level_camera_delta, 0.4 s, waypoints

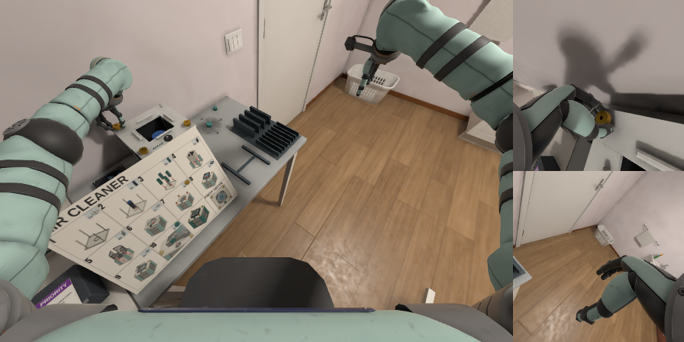R 322 295 517, 0 100 -3, 54 3 84, 69, tips 12 -2 104, 18 80 105, 3 80 105. L -499 428 492, 0 100 0, 97 0 22, 22, tips 13 -21 105, 18 -56 106, 3 -56 105. Base. Head 0 52. Camera 620, 0 82 57, 100 0 0

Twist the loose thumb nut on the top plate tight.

R500500500500500500501t500500500i500501500m500501500 L500501499500500500481t501482494i499517494m500505498 B500500500 E500499
